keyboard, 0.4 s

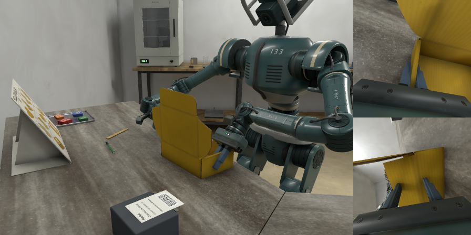R -12 374 1053, 57 26 -78, -18 97 19, 55. L 118 431 864, -56 71 -42, -60 -1 80, 9. Base. Camera 466, 0 30 96, 100 1 0

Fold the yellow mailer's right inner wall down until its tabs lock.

R> d5 f4 s4 i9 e1 j12 x3 L> x9
